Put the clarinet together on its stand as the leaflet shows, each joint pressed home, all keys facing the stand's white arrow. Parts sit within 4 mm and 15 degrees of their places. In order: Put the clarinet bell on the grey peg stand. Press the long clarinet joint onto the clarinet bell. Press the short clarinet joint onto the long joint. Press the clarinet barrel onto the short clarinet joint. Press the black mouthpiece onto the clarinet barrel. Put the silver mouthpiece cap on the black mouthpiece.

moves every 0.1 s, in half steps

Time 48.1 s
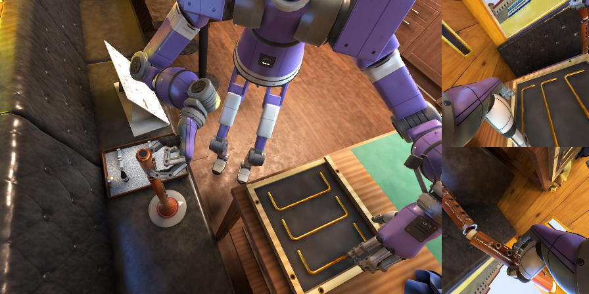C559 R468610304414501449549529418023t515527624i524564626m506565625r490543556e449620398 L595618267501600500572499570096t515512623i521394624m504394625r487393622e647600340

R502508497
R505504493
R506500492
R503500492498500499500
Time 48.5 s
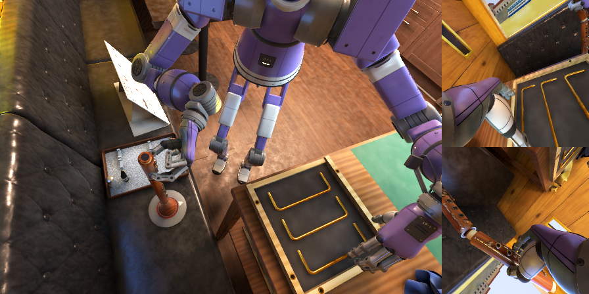C559 R469611303414501449549529418023t515527624i524564626m506565625r490543556e450621397 L595619267501600500572499570096t515512623i521394624m504394625r487393622e647600340

R502500497497500498500
R498500503495500497500
R494498513486500492500
R487498522478500487500
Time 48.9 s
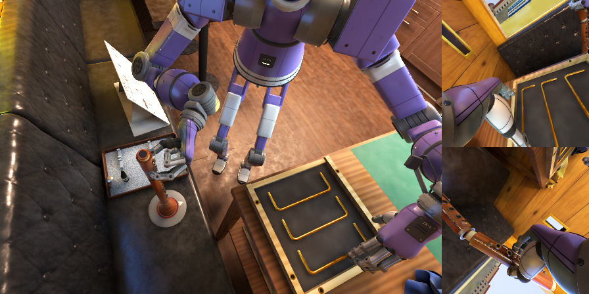C559 R468611304414501449550521416023t514527624i524564626m506565625r490543556e449621399 L595619267501600500572499570096t515512623i521394624m504394625r487393622e647600340

R485498528474500484500
R482498529473500486500
R487502522478500489500
R491504516486500492500e492490526
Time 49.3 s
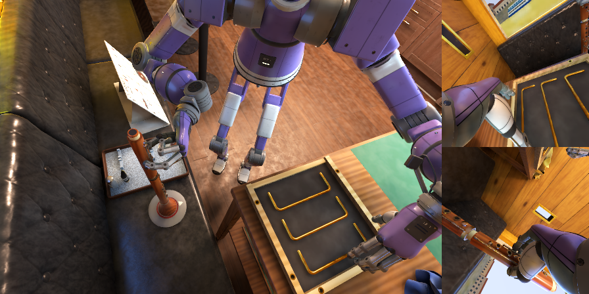C559 R465611309414501449552501414023t514527624i524564626m506565625r490543556e447620410 L595618267501600500572499570096t515512623i521394624m504394625r487393622e647600340

hold
hold
hold
R500504500t506542481i497475490m499479490
R499508502500500500500t506543479i496475489m499478489
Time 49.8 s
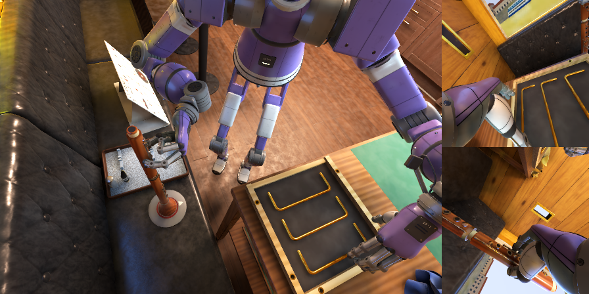C559 R465611310414501448552499414023t514527624i525564626m506564625r490543556e446619412 L595619267501600500572499570096t515512623i521394624m504394625r487393622e647600340

R499514502i495474489
R499518502t507544478
R500518500i503475490
R500518500501500498500
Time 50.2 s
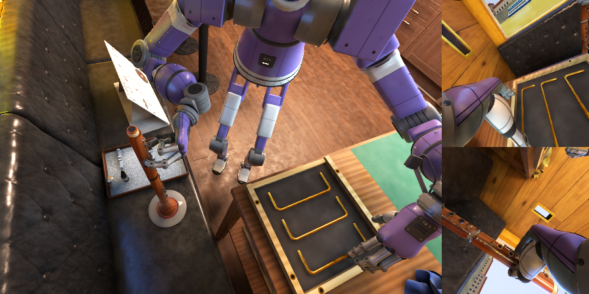C559 R464613310414500448552499414023t511526624i516564625m504564625r490543556e447619413 L595618267501600500572499570096t515512623i521394624m504394625r487393622e647600340

R502520501504500498500
R502524501
R500524500
R500520500
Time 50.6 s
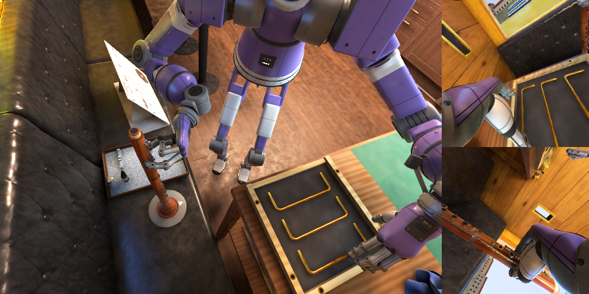C559 R465615310414501448552499414023t510527624i516564625m504564625r490543556e447620413 L595618267501600500572499570096t515512623i521394624m504394625r487393622e647600340

R500520500504500498500
hold
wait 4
R500516500
R500514500
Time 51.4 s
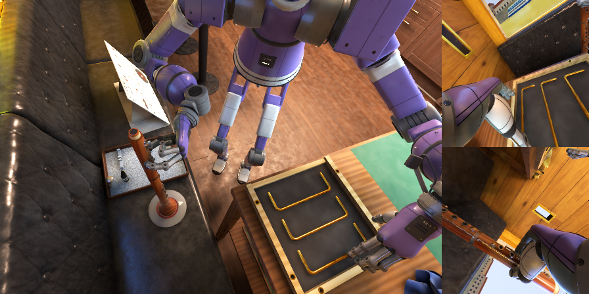C559 R465615310414501448552499414023t509527624i515564625m504564625r490543556e447620413 L595618267501600500572499570096t515512623i521394624m504394625r487393622e647600340

R498510499t508534487i505480493m501483492
R498506499503500500500t503513497i502493498m501494498
R499504502500500500500t499500500i499500500m500501500
R499504502t499499500i497501500
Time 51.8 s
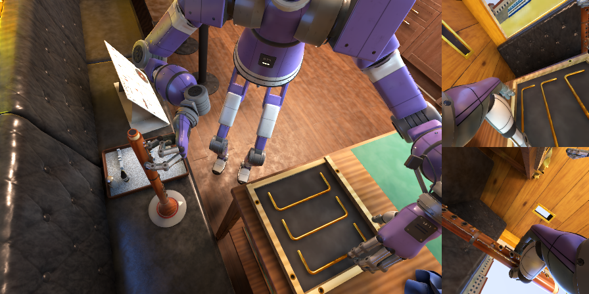C559 R465615310414501448552499414026t508525624i516566626m504566626r490543556e447620413 L595619267501600500572499570096t515512623i521394624m504394625r487393622e647600340

R500502500t500499500i499502500m499501500
R505498503t501498500i499502500m500502500
R510500507t503495500i501506500m501505500r500499503
R521502515t505491500i502511500m501510500r500499505
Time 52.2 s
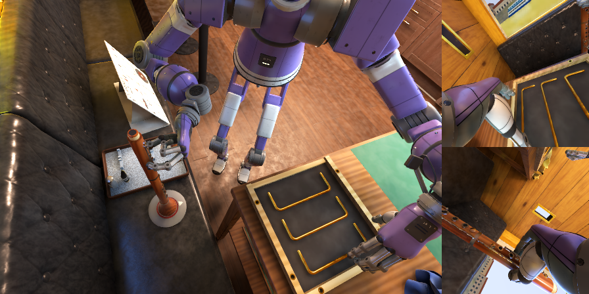C559 R466615311414501448552499414034t510521624i516570626m504570626r490543557e448620414 L595618267501600500572499570096t515512623i521394624m504394625r487393622e647600340

R533506523t505499500i504505500m501503500r500499505
R535522534502500497500t503497501i505507500m501505500r500499505
R532540545502500494500t502498500m502503499r500499505
R524562556504502488500i503502500r500498504e513502548
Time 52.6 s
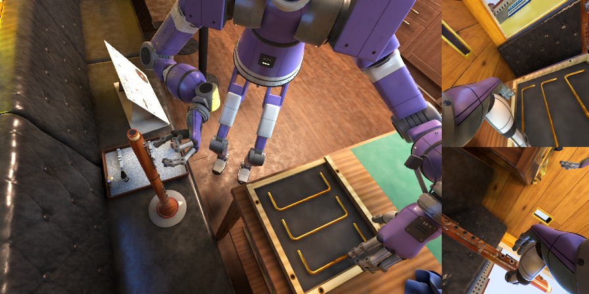C559 R473622319415505448552499414046t514517624i522578626m506577625r490541564e452623419 L595618267501600500572499570096t515512623i521394624m504394625r487393622e647600340

R516576560507504480500i502500500m501502500e506494553
R508584562508504474500e502486556
R504588564509504470500e498478555
R499588563509504470500e491474550
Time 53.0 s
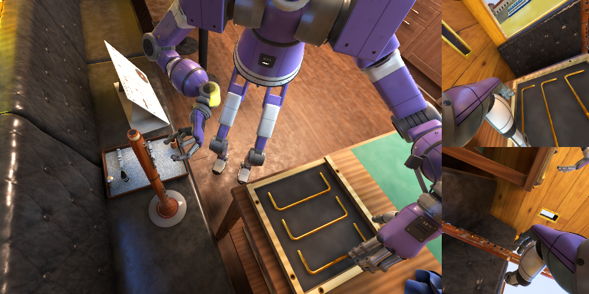C559 R475640333416525451549494413047t515516624i523578626m506578626r490540566e452620430 L595618267501600500572499570096t515512623i521394624m504394625r487393622e647600340

R497588564510504468500
R494586564512504469500
R493586566513504468500
R487584567515504469500
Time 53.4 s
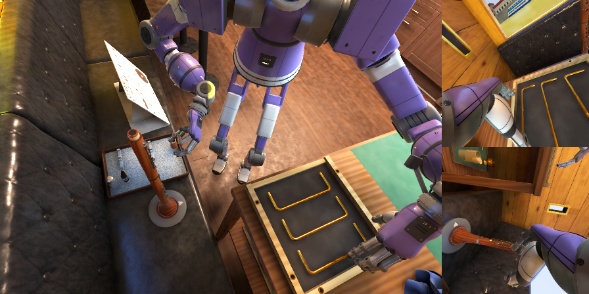C559 R473660347423547457545491411047t515516624i523578626m506578626r490540566e450614439 L595618267501600500572499570096t515512623i521394624m504394625r487393622e647600341

R482580568514504470500
R476576569515504472500e471458516
R470576570516506470500e469456510
R470574570516508470500e474462506
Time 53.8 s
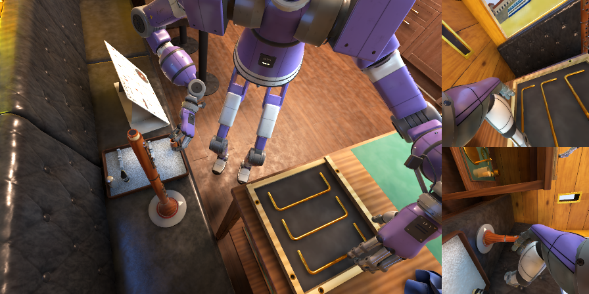C559 R468677362434567466540492408047t515516624i523578626m506578626r490540566e444605443 L595618267501600500572499570096t515512623i521394624m504394625r487393622e647600340

R469576571518508471500
R474580572518506471500
R478578565517508473500
R482576563517508473500
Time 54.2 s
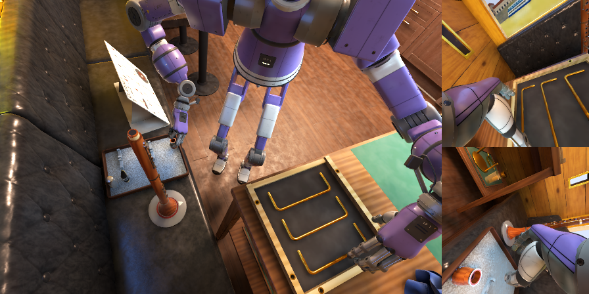C559 R463695378448583478533496406047t515516624i523578626m506578626r490540566e441600445 L595618267501600500572499570096t515512623i521394624m504394625r487393622e647600340

R485568556516506477500
R490552542513504482500
R496532527508504489500
R498516513505502493500
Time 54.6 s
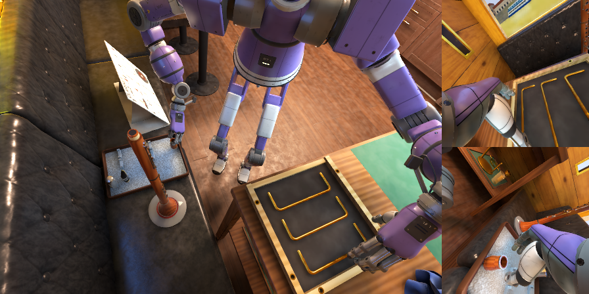C559 R462705386458590487530500405047t515516624i523578626m506578626r490540566e442600445 L595618267501600500572499570096t515512623i521394624m504394625r487393622e647600340

hold
hold
hold
R500510500
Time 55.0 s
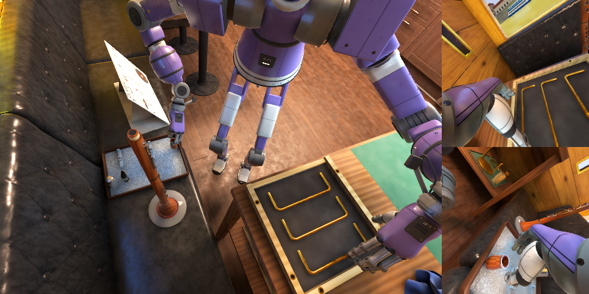C559 R462705386458590487530500405047t515516624i523578626m506578626r490540566e442600445 L595618267501600500572499570096t515512623i521394624m504394625r487393622e647600340

R501522498500502500500t500503501i500497500m500497500
R501534498t500505501i500494500m500495500
R501538498t500505500m500495500
R500532500t500506500i500494500m500495500
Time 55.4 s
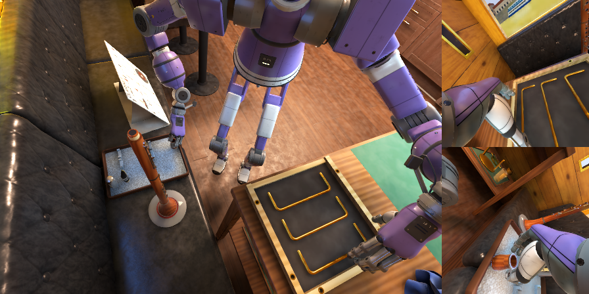C559 R462712386458590487529500404037t515520625i523572626m506573626r490540566e446605445 L595618267501600500572499570096t515512623i521394624m504394625r487393622e647600340

R502522501t500506500i500494500m500495500
Ri500494500m500494500
R500502500t500505500i500494500m500494500
Rt500506500i500494500m500494500
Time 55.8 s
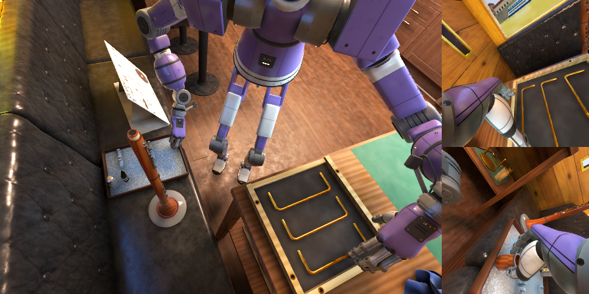C559 R462714386458590487529500404025t515526625i523566626m506566626r490540566e447607445 L595618267501600500572499570096t515512623i521394624m504394625r487393622e647600340

Rt500501500i500499500m500494500
Rt501508498i500496499m500497499
Rt502521493i499490496m500492496r500501498
Rt504533487i498484494m499487493r500500497
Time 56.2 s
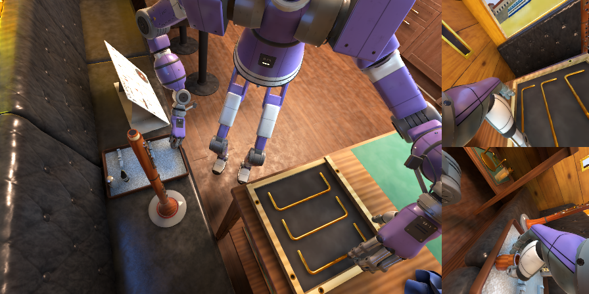C559 R462714386458590487529500404022t515528624i524564625m506565626r490540565e447607445 L595618267501600500572499570096t515512623i521394624m504394625r487393622e647600340

Rt504534485i497482493m499484492r500500497
Rt504534486m499483492r500500497
R498492499i497481494r500500497
R498482496t502526491i498485496m500487495r500500497
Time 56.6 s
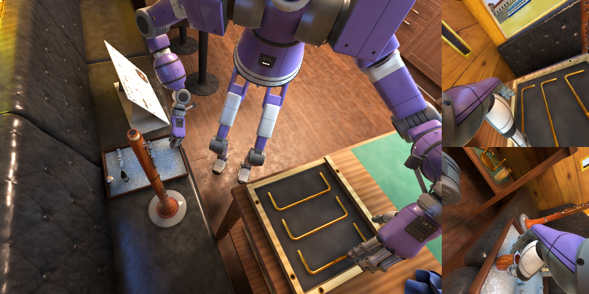C559 R462713386458590487529500404021t515529624i524564626m506564625r490540561e447606445 L595618267501600500572499570096t515512623i521394624m504394625r487393622e647600340

R495464489t502524492i498486496m500489495r500501497e476476493
R493448478r500501497e466466489
R487434459t503524492e459460481
R483428441e458460473
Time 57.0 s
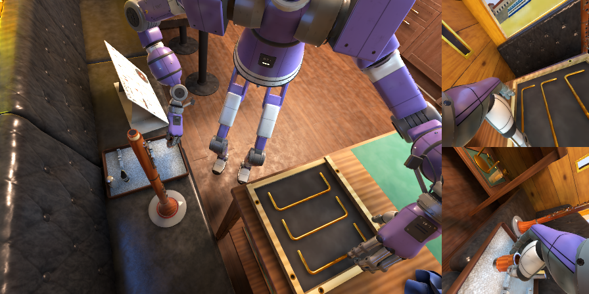C559 R460701379458590487529500404021t514528624i524564626m506564625r490541557e440600443 L595619267501600500572499570096t515512623i521394624m504394625r487393622e647600340

R479426429r500501499
R476422419
R477424422
R473422420r500501499
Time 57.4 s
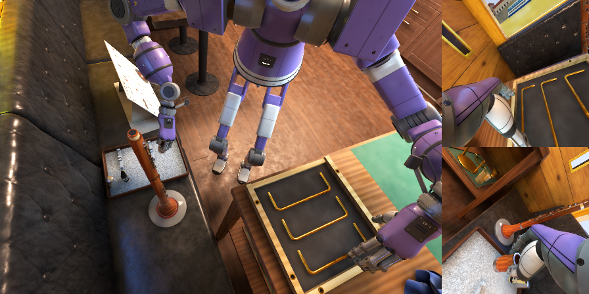C559 R455685363458590488529500404021t514528624i524564626m506564625r490542557e432591436 L595618267501600500572499570096t515512623i521394624m504394625r487393622e647600340

R475422421
R475420424
R476416427
R476414427
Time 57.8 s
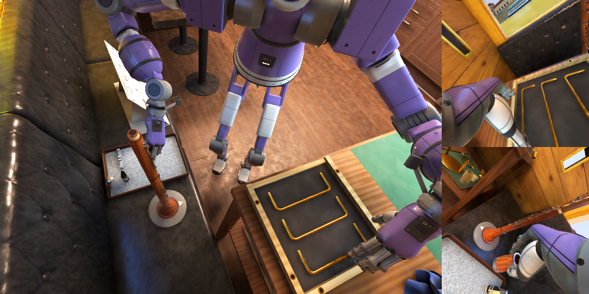C559 R450667347458590487529500404021t514528624i524564626m506564625r490543556e427584429 L595618267501600500572499570096t515512623i521394624m504394625r487393622e647600340

R478414433498500499500
R477408435500500497500
R478404441500500497500
R481404447498502496500t505526491i498486495m500488495
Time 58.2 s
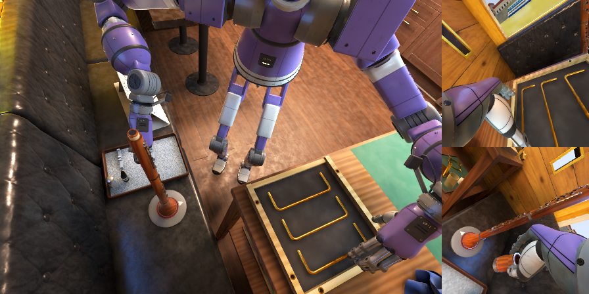C559 R445647333460591487529499404021t514528624i524564626m506564625r490543556e424577424 L595618267501600500572499570096t515512623i521394624m504394625r487393622e647600340

R480400452499502494500t504525492m500489496
R482400456499500494500
R484394460496500495500
R487392464
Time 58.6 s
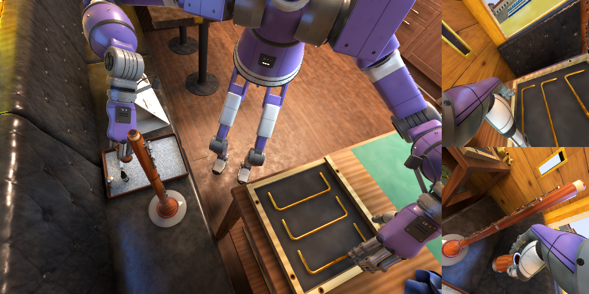C559 R442625324463592486529497404021t515528625i524563626m507564625r490543556e423571422 L595618267501600500572499570096t515512623i521394624m504394625r487393622e647600340

R487394469495502497500t504525491
R491394471493502495500
R493390475492500497500
R499390477491500499500e497504473
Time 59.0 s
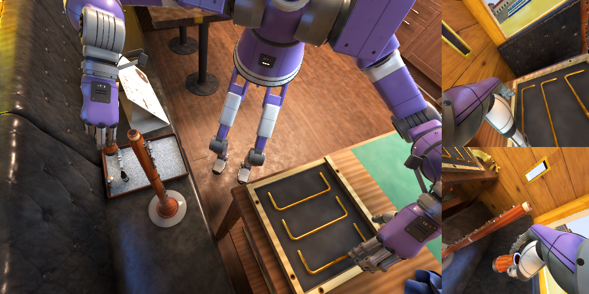C559 R440602318465592482528492404021t515528624i525563626m507564625r490543556e422571418 L595618267501600500572499570096t515512623i521394624m504394625r487393622e647600340

R504392481490500498500e496504470
R509392484490500498500
R520394489488500499500
R533398491486500500500
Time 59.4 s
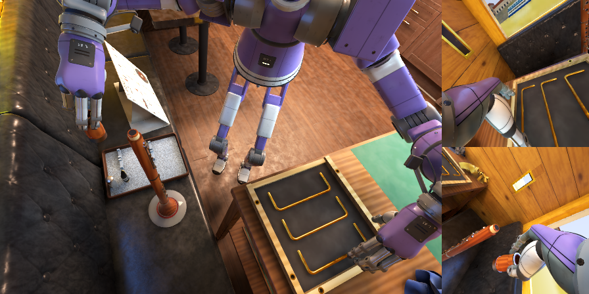C559 R444579315466590474528483406021t515528624i525563626m507564625r490543556e422572410 L595618267501600500572499570096t515512623i521394624m504394625r487393622e647600340

R553412494486500500500
R568434497486500500500t505525492
R570462501487500501500t505526491i497485495m499488495
R564490503490500500500
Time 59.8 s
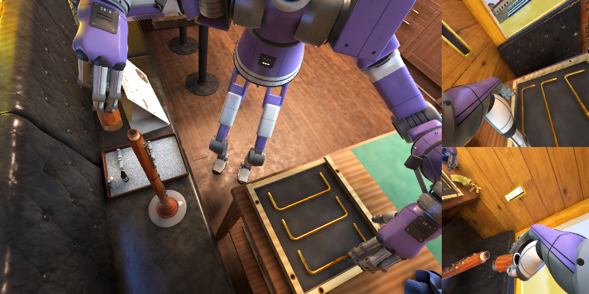C559 R457567314466587465528474408021t516528624i524563626m506564625r490543556e423573397 L595619267501600500572499570096t515512623i521394624m504394625r487393622e647600340

R547506503493498500500t505530489i497484494m499487494
R526512501t505533487i497482493m499485493
R510508500t505534486i497481493
R503504500
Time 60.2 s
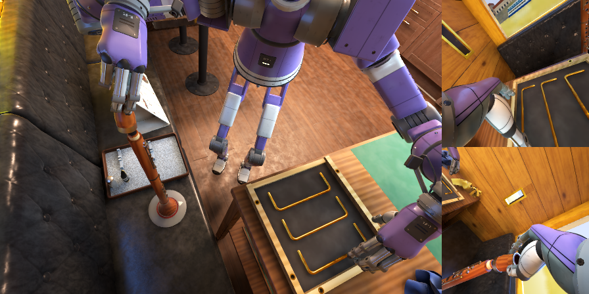C559 R462568314467586463529472409020t516528624i525563626m506563625r490543556e423575393 L595618267501600500572499570096t515512623i521394624m504394625r487393622e647600340

hold
hold
R496506502504498488500
R494510501506498477500
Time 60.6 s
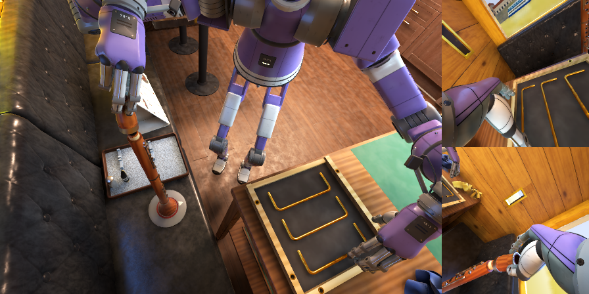C559 R462569315472589464528472408020t516529624i525563626m505563625r490543556e423575395 L595619267501600500572499570096t515512623i521394624m504394625r487393622e647600340

R494512501503498482500
R498510499
R501508498
R501504496
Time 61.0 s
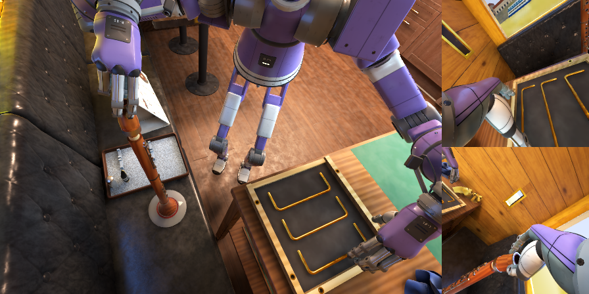C559 R462571314477590464527471408020t516529624i525563626m505563625r490543556e423576398 L595619267501600500572499570096t515512623i521394624m504394625r487393622e647600340

R502502494i495480492
R502500494
R502502494503500500500
R502502494506500502500t504530488i497482493m500488495
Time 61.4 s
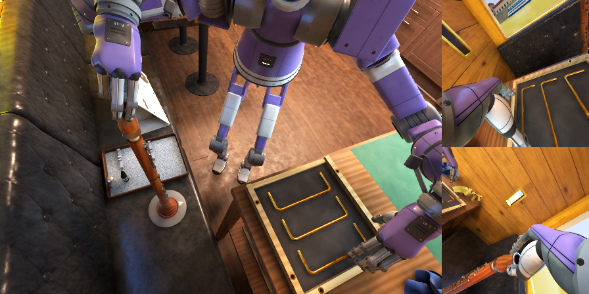C559 R462572313477591466527472408020t516528624i523564626m505563625r490543556e423577396 L595618267501600500572499570096t515512623i521394624m504394625r487393622e647600340

R502502490514500505500t503524492i498485495m501491497
R505500486523500506500
R506500485529500508500m501490496
R504500483527500510500
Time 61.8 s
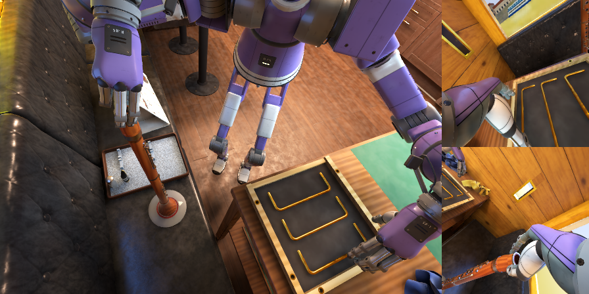C559 R463572311472594481528489405021t516528624i524564626m507564625r490543556e426575385 L595618267501600500572499570096t515512623i521394624m504394625r487393622e647600340

R504502488521500508500
R502504494514500505500
hold
hold
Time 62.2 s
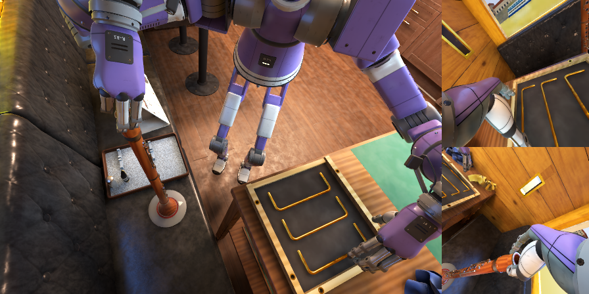C559 R463572310469595489528498404021t516528624i524564626m507564625r490543556e428573377 L595618267501600500572499570096t515512623i521394624m504394625r487393622e647600340

R500506500501500498500t503529489i497483494m499488495
R498508499t504532487i497481493m499486494
R498512499501500498500t504534486i497480492m499485493
R498516499502500497500
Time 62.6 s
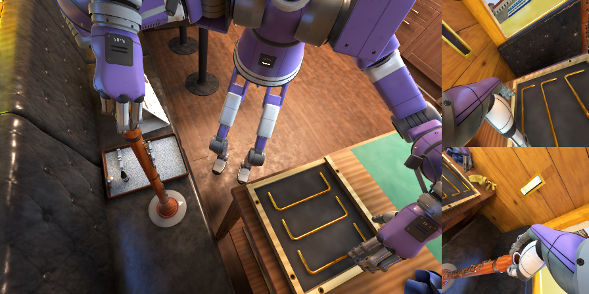C559 R464573310471595490529498404020t515529624i525563625m506564625r490543556e428573378 L595618267501600500572499570096t515512623i521394624m504394625r487393622e647600340

R497518500
R497520500
R497522500
R497526500503500500500
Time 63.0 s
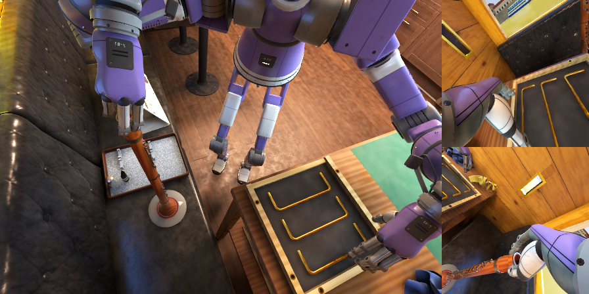C559 R464575310471595490529498404020t513528624i525562625m506563625r490543556e428574379 L595618267501600500572499570096t515512623i521394624m504394625r487393622e647600340

R497524500
R497522500504500501500t506534486i496484495
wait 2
R497518500503500500500
R497514500t505526491i498487496m500488496
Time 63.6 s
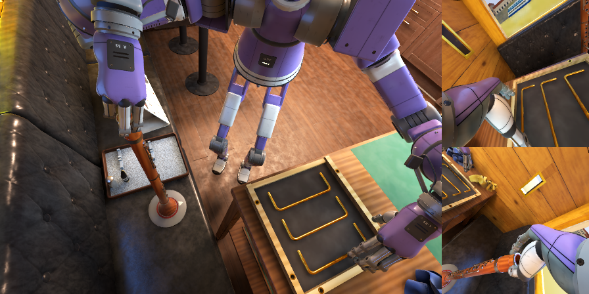C559 R464575310471595490528498404020t512528624i524563625m506564625r490543556e428575379 L595619267501600500572499570096t515512623i521394624m504394625r487393622e647600340

R497510500t502509498i499496499m500496499
R498506499500500500500t500499500i500501500m500501500
R500504500t500499500
R499502502t500499500i500502500m500502500
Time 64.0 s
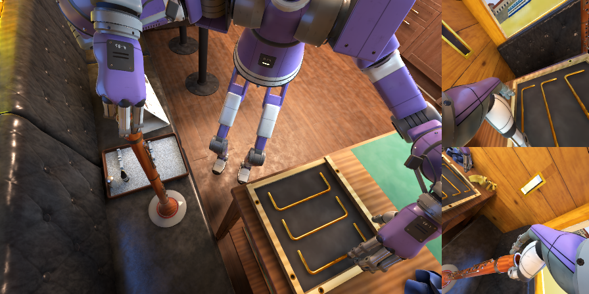C559 R464576310472595490528498404025t512526624i524565626m506566625r490543556e428575379 L595619267501600500572499570096t515512623i521394624m504394625r487393622e647600340

R499498502t500498500i500502500m500502500
R500492500t501495500i500506500m500505500r500499502
R504480501500502500500t502490500i499512500m500511500r500499505
R504468501500504500500t502499500i500503500m500503500r500499505e499470492
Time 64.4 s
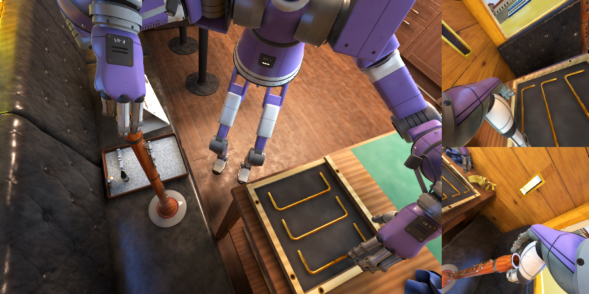C559 R464573310471595490527498404040t513519625i524574626m506574625r490542559e428574378 L595618267501600500572499570096t515512623i521394624m504394625r487393622e647600340

R499452502498510496500t502497500i500504500m500505500r500499506e492452501
R486442502496516495500m500501500r500499505e493450503
R463450501493524493500r500499504e494470508
R442464496493530490500e493486517
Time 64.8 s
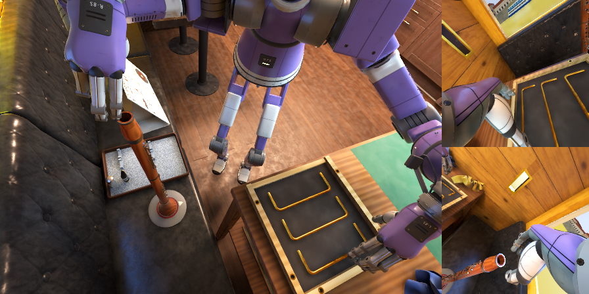C559 R459562310474596491514494401042t514518625i524575626m506575625r490541565e427565378 L595619267501600500572499570096t515512623i521394624m504394625r487393622e647600340

R423492495494534488500e487498535
R413516495493536490500r500500501e485512546
R413540495492536490500e486522551
R417552496492536490500e487520557
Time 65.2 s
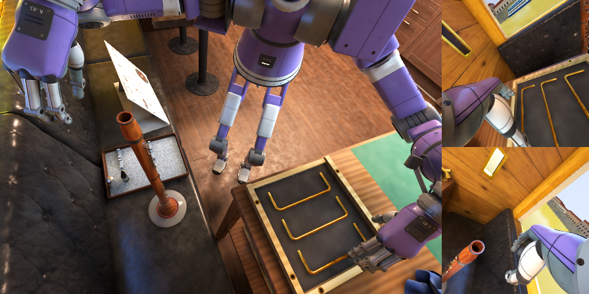C559 R441567309481598492486489402042t514518625i524575626m506575625r490540566e424567387 L595618267501600500572499570096t515512623i521394624m504394625r487393622e647600340

R424560500494536491500e488518558
R429570504495536489500e492522553
R437578509495536489500e495526548
R448584512495536489500
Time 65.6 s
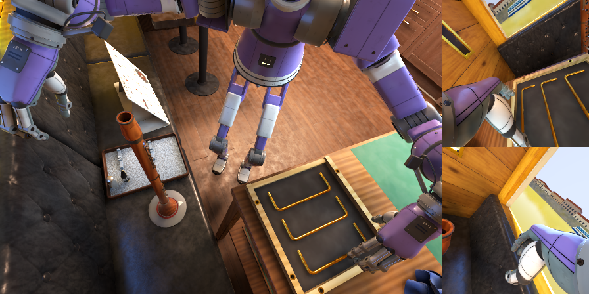C559 R427582310487599493460488409042t514518625i524575626m506575625r490541566e422571398 L595619267501600500572499570096t515512623i521394624m504394625r487393622e647600340

R457592516497536490500
R467592519497536490500
R476598524497538490500
R482600526499538492500
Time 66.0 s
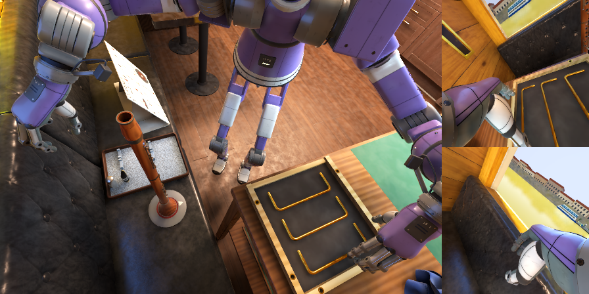C559 R421603314492600494436490424042t514518625i524575626m506575625r490541566e422574407 L595618267501600500572499570096t515512623i521394624m504394625r487393622e647600340

R490600527499536492500
R496602529500536493500
R501604530501538491500
R504602530500538493500
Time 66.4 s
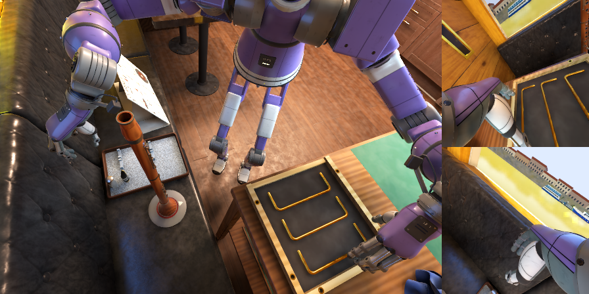C559 R420625321497600495417495444042t514518625i524575626m506575625r490541566e423579411 L595618267501600500572499570096t515512623i521394624m504394625r487393622e647600340

R505602531502538494500e507530500
R507604532502538494500
R505602531502538497500
R507608532502538497500
